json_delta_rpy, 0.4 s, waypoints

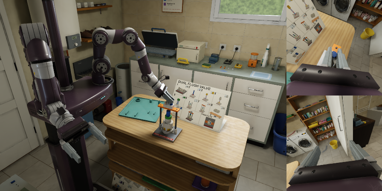R 447 -333 1277, 94 -16 -31, -20 -98 -10, 94. L 425 412 1099, 70 18 -69, 24 -97 0, 18. Base. Camera 874 -706 1746, -45 77 -45, 86 50 -1

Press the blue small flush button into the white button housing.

{"right": {"position": {"x": 0.5, "y": 0.2, "z": -0.2}}, "left": {"position": {"x": 0.4, "y": -0.5, "z": -8.9}, "rotation": {"roll": 0.1, "pitch": 0.0, "yaw": 0.0}, "grip": 0.01}, "base": {"forward": 0.1, "left": 0.0, "turn_left": 0.0}}
